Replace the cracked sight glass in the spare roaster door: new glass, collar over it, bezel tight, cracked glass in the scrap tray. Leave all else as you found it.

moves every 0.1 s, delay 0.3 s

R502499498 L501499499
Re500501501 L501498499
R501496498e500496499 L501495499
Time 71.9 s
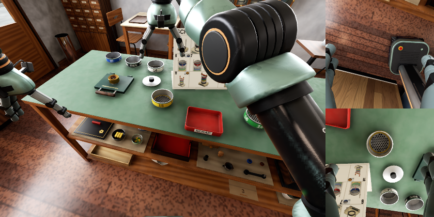C547 R499557371500600500400500498126t500425646i512574647m488574647e530522302 L409579317500600500600500502126t500575645i512426647m488426647e393492244

R501490497e500491500 L501490499e501492502
R502487497e500489500 L501486498e501488502
R502484498e500485501 L501483498e501484502
R502480498e500483501 L501480499e501480502
R501477498e500486503 L501476499e502478502
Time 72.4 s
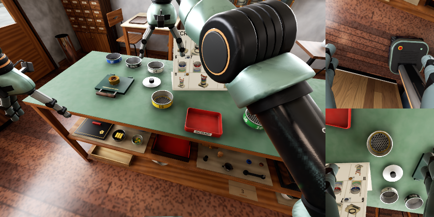C547 R499557371500600500400500498126t500425646i512574647m488574647e530522301 L409579317500600500600500502126t500575645i512426647m488426647e393491244

R501474498e500488505 L501473499e503477500
R502473498e500485503 L501472499e503476500
R502475498e500481501 L501475499e502477501
R502477498e500479500 L501476499e501478502
R501477498e500478500 L501477499e501478502
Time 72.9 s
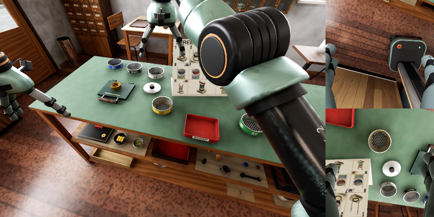C547 R499556371500600500400500498126t500425646i512574647m488574647e530525303 L409578317500600500600500502126t500575645i512426647m488426647e394491243

R501478498e500478500 L501478499e501478502
R501476498e500478500 L501475499e502477502
R502475498e500479500 L501475498e502477501
R502477497e500479500 L501476498e501478501
R502478498e500478500 L501478499e500478502
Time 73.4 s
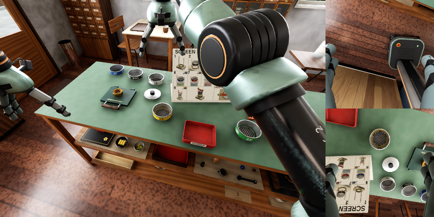C547 R499555371500600500400500498126t500425646i512574647m488574647e530525303 L409578317500600500600500502126t500575645i512426647m488426647e394491243

R501479498e500479500 L501479499e501479503
R501477498e500478500 L501477499e501477502
R502477498e500478500 L501476499e502478502
R502477498e500479500 L501476498e501478502
R502476497e500479500 L501475498e502478501
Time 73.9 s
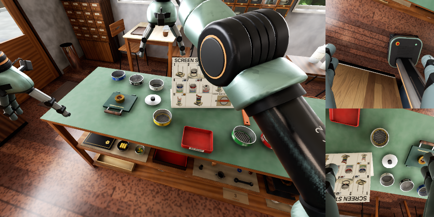C547 R499556371500600500400500498126t500425646i512574647m488574647e530525303 L409578317500600500600500502126t500575645i512426647m488426647e394491243

R502477497e500479500 L501476499e502477502
R501477498e500479500 L501477499e502478502
R501478498e500479500 L501478499e501478503
R502476498e500478500 L501476499e502477502
R502478497e500479500 L501477498e501478502
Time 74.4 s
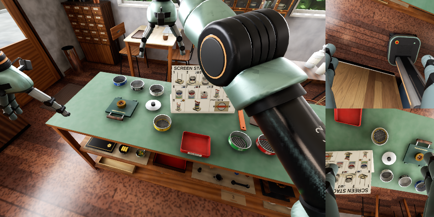C547 R499555371500600500400500498126t500425646i512574647m488574647e530526303 L409578317500600500600500502126t500575645i512426647m488426647e394492243

R502478497e500479500 L501477498e501478502
R502477497e500478500 L501476499e502477502
R502477498e500478500 L501477499e502478503
R502479498e500476499 L501479499e501478503
R502483498e500470496 L502482498e499479504
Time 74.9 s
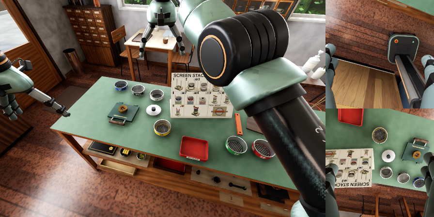C547 R499556371500600500400500498126t500425646i512574647m488574647e530526303 L409578317500600500600500502126t500575645i512426647m488426647e394492243

R502487497e500477497 L502486498e500485503
R502490497e500490499 L501490498e501491503
R502495497e500499501
Re500502500 L501497499
hold
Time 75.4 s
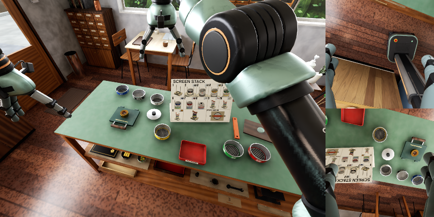C547 R499557371500600500400500498126t500425646i512574647m488574647e530522301 L409580317500600500600500502126t500575645i512426647m488426647e393492244

hold
hold
hold
B502502504
B508506513
B516512526
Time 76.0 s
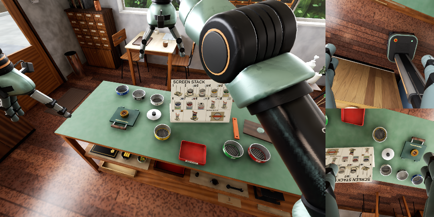C547 R499557371500600500400500498126t500425646i512574647m488574647e530522301 L409579317500600500600500502126t500575645i512426647m488426647e393492243

B524518540
B530523551
B536528560
B540531567
B541533571
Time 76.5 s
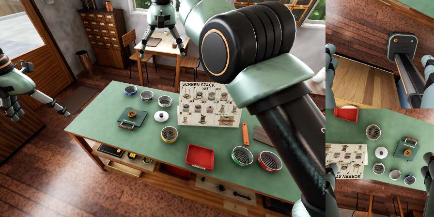C547 R499557372500600500400500498126t500425646i512574647m488574647e525523305 L408579317500600500600500502126t500575645i512426647m488426647e390492245

B543535575
B542535574
B541534572
B538531566
B534527559
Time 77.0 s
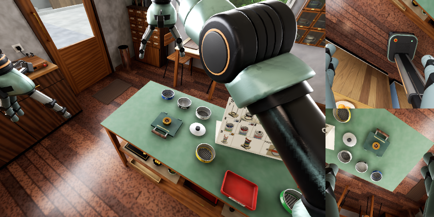C547 R499557371500600500400500498126t500425646i512574647m488574647e525522304 L409579316500600500600500502126t500575645i512426647m488426647e390492242

B528522548
B522517538
B514510525
B506504511
hold
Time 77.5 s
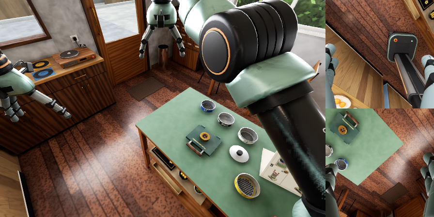C547 R500557371501600500400501498126t500425646i512574647m488574647e529522301 L409580316501600500600499502126t500575645i512426647m488426647e393491241

hold
hold
hold
hold
hold
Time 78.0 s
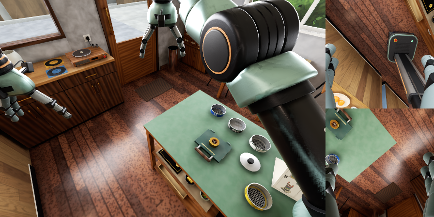C547 R500556372500600500400500498126t500425646i512574647m488574647e530522302 L409579316500600500600500502126t500575645i512426647m488426647e393491244

hold
hold
R504499496
R503500497t500502500i500498500m500498500
R504509504501503502500t500511500i500489500m500489500
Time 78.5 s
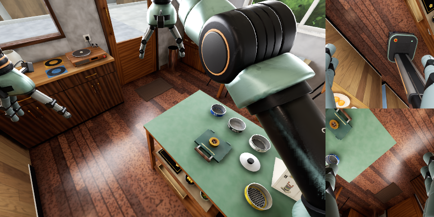C547 R499557371500600500400500498126t500425646i512574647m488574647e530522301 L409580316500600500600500502126t500575645i512426647m488426647e394492243

R507518513501507504500t500512500i500488500m500488500
R510522517502509506500t500510499i500489499m500489499
R511524518502509506500t500507499i500490499m500490499
R511521515502509505500t500506500i500489500m500489500
R511524514501508505500t500506500i500488500m500488500
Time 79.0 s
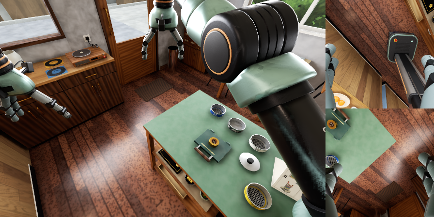C547 R501562376496600501400496505109t500436646i512562647m488562647e533525304 L409579317500600500600500502126t500575645i512426647m488426647e394492244

R511524514502509505500t500506500i500488500m500488500
R512525514502509505500t500508500i500495500m500495500
R509516509501506503500t500508500i500496500m500496500
Rt500509500
Rt500502500i500494500m500494500
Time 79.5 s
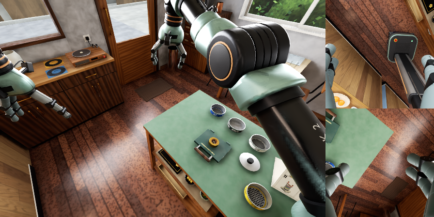C547 R506576386487599505403486521083t500445645i512546646m488546646e537530307 L409579316500600500600500502126t500575645i512426647m488426647e393492243

Rt500499500i500499500m500499500
Rt500502500
Rt500509500i500494500m500494500
Rt500502500i500501500m500501500
Rt500501500i500501500m500501500
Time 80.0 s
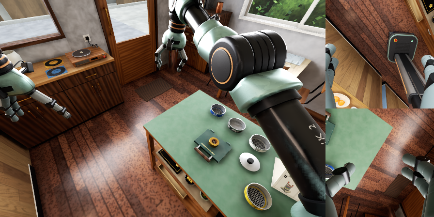C547 R507579388486599506404485525073t500452646i512542647m488542647e538533308 L409579316500600500600500502126t500575645i512426647m488426647e393492243

hold
R502500497500501501500
R502502499500502501500
R503504500500504502500
R504508502500506503500
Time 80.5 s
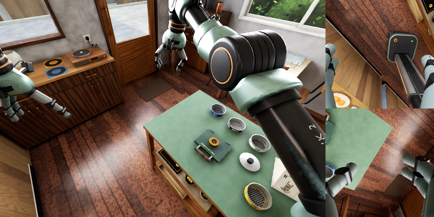C547 R507579388485599506405484525069t500456646i512542647m488542647e538532308 L409579316500600500600500502126t500575645i512426647m488426647e393492243

R504510504500508504500
R504512505500509505500e505518507
R506514506499511505500e507525506
R507517507499513506500e507527508
R508519507499514507500e507528507
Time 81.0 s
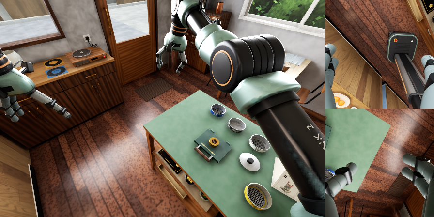C547 R508583391481598507409480535069t500456646i512542647m488542647e540538310 L409579316500600500600500502126t500575645i512426647m488426647e393492243

R509522507498515507500e509531505
R512524507498517508500 Le501498504
R513526506498518508500
R515530504497520509500
R517527503497521509500
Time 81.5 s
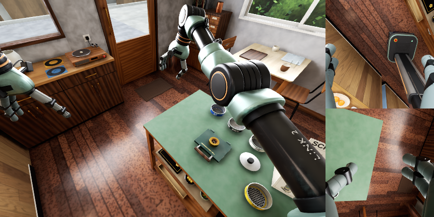C547 R511595397471595511426470561069t500456646i512542647m488542647e544555313 L409580317500600500600500502126t500575645i512426647m488426647e393492244

R518532500496521508500
R521533499496521508500
R523536496497520507500
R527538494499517504500
R530541491500515501500
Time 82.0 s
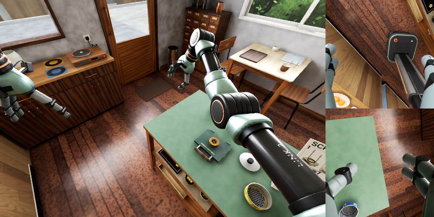C547 R519610399462591517457467584069t500456646i512542647m488542647e551577311 L409579316500600500600500502126t500575645i512426647m488426647e393492243

R534542488501512499500
R535542484503509496500
R535540481504508494500
R536539477503507494500
R534535475503506494500
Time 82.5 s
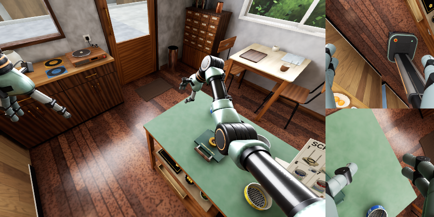C547 R535632395465590527484466593069t500456646i512542647m488542647e558601300 L409579316500600500600500502126t500575645i512426647m488426647e393492243

R533533472503506493500
R531529470503505493500
R528525469503505493500
R526521468503504492500
R523517468503503493500
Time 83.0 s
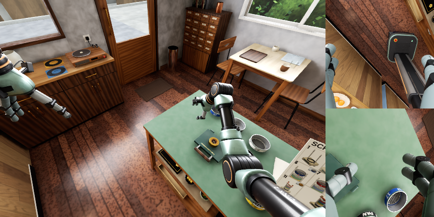C547 R554652383480591537491461592069t500456646i512542647m488542647e566620282 L409579317500600500600500502126t500575645i512426647m488426647e393492244

R521514469503502493500
R519512469503501494500
R516509470503501494500
R513506472503501494500
R512504474502501495500
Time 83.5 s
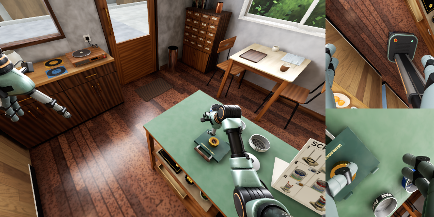C547 R567663366495590543491457590069t500456646i512542647m488542647e572630262 L409579317500600500600500502126t500575645i512426647m488426647e393492244

R510502476502500496500
R508501477502499496500
R506500481502500497500
R505499484501500497500
R504499486501500497500
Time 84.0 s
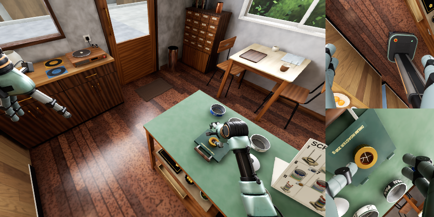C547 R574666352503588548487453587069t500456646i512542647m488542647e577633246 L409579317500600500600500502126t500575645i512426647m488426647e393492244

R502499489
R501499493501499499500
R501499496
R501499497500500500500
hold
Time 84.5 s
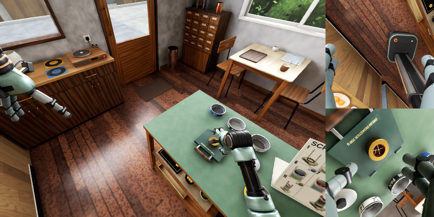C547 R576666345507587549485452586069t500456646i512542647m488542647e579633238 L409579317500600500600500502126t500575645i512426647m488426647e393492244

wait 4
R501499499
hold
hold
hold
R501502502496500501500
R501506507491500501500
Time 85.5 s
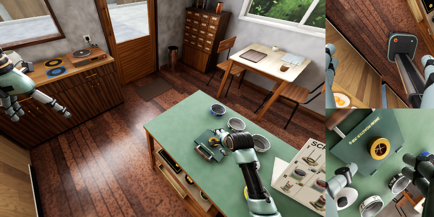C547 R576665344507586550484452586069t500456646i512542647m488542647e579633238 L409579317500600500600500502126t500575645i512426647m488426647e393492244

R502510512487500502500
R502513514484500503500
R503514515482500503500
R502514515482500502500
R502514514482500502500
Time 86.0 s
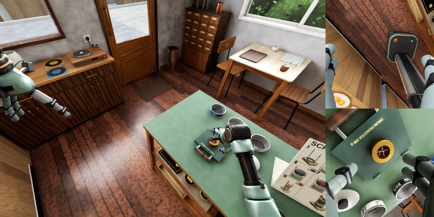C547 R577670349505594533485468594069t500456646i512542647m488542647e577632252 L409579317500600500600500502126t500575645i512426647m488426647e393492244

R502514512484500503500
R501514509488500502500
R501516505493500501500
R501519502
R501519500500500500500
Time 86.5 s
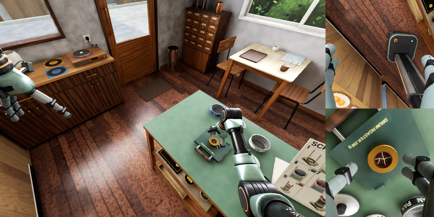C547 R578679355501600502486498599069t500456646i512542647m488542647e574624274 L409579317500600500600500502126t500575645i512426647m488426647e393492244

R501511499
hold
R500499499
hold
Rt500504500i500496500m500496500
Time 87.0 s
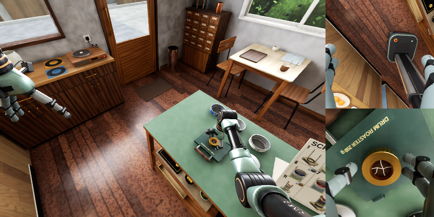C547 R578687356500600500486500599069t500456646i512542647m488542647e573622277 L409579317500600500600500502126t500575645i512426647m488426647e393492244

R501500500t500512500i500488500m500488500
Rt500512500i500488500m500488500
R501499500t500504500i500497500m500497500
R501499499500499500500t500512497i500491498m500490498
Rt500525492i500482495m500481495
Rt500531489i500477494m500475494
Rm500476494
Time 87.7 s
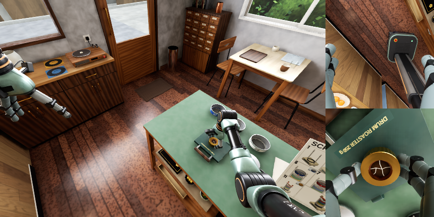C547 R578687356500600500486500599053t500465646i512534647m488535647e573622277 L409579317500600500600500502126t500575645i512426647m488426647e393492244

R501499499500499500500t500532488i500474493m500473493
R501499499500496500500t500531489i500475493m500474493
R501498499500491500500
R501498499500475500500t500530490i500476494
R500498499500458500500
R500498499500451500500m500475494
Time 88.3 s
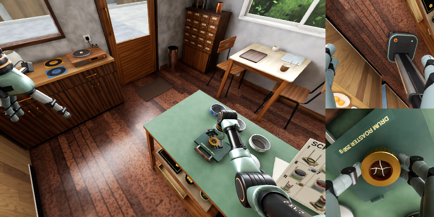C547 R578687356500600500481500598049t500467645i512532646m488533646e573622277 L409579317500600500600500502126t500575645i512426647m488426647e393492244

R500498499500450500500
R500497499500449500500
R500498499500450500500t500529490i500477494m500476494
R499498499500449500500
R499498499500449499500t500528491i500478495
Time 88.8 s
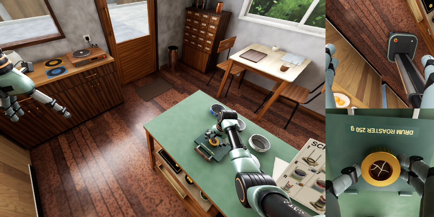C547 R578687356500600500416500555049t500467645i512532646m488533646e573622276 L409579317500600500600500502126t500575645i512426647m488426647e393492244

R499498499500450499500m500477494
R499498499500450500500
R499498499500450500500
R499498498500451500500t500522494i500484496m500483496
R499498498500450500500t500507499i500494499m500494499
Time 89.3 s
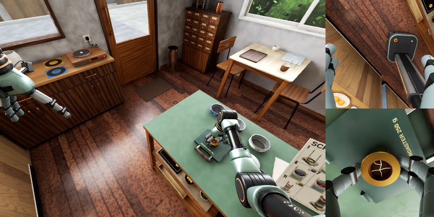C547 R578687356500600500407500463049t500467645i512532646m488533646e573622276 L409579317500600500600500502126t500575645i512426647m488426647e393492244

R499498498500453500500t500499500i500501500m500501500
R499498498500471499500t500498500i500502500m500502500
R499498498500490500500t500498500i500504500m500504500
Rt500497500i500504500m500505500
Rt500496500i500506500m500505500
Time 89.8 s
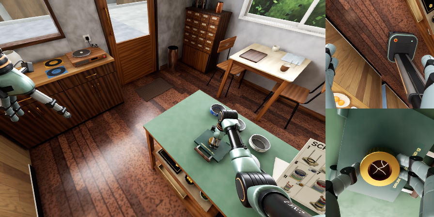C547 R578686356500600500469500405052t500464645i512533646m488534646e573622277 L409579317500600500600500502126t500575645i512426647m488426647e393492243

Rt500496500
R500500499500504500500t500498500
R500500500500524500500
R500499500501544500500
R500499499500553500500
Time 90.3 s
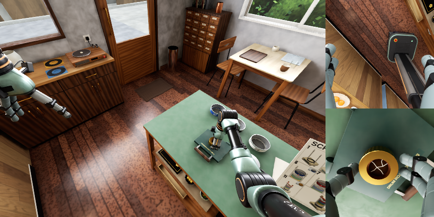C547 R578686356500600500473500404063t500459645i512539646m488539646e573622277 L409579317500600500600500502126t500575645i512426647m488426647e393492244

R500499498500556500500
R500498499500556500500
R500499499500554500500
R500499500500554500500
R500499499500556500500
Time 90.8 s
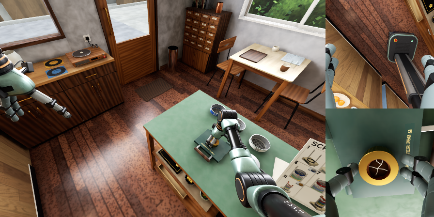C547 R578686356500600500409500459064t500459645i512540646m488539646e573622277 L409579317500600500600500502126t500575645i512426647m488426647e393492244

R501499499500555500500
R501499499500555500500
R501499499500556500500
R500499499500554500500
R500499499500554500500
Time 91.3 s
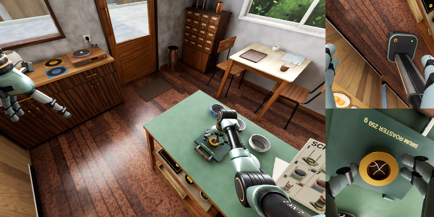C547 R578686356500600500418500557064t500459645i512540646m488540646e573622277 L409579317500600500600500502126t500575645i512426647m488426647e393492244

R500499499501555500500
R500500499501555500500
R501499498500554500500
R501499499500555500500
R500499499500555500500
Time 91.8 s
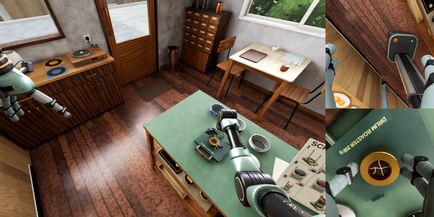C547 R578686356500600500507500600064t500459645i512540646m488540646e572622277 L409579317500600500600500502126t500575645i512426647m488426647e393492244

R500499499500556500500
R500499499501554500500
R501499499501554500500
R501499499500554500500
R500499499500555500500
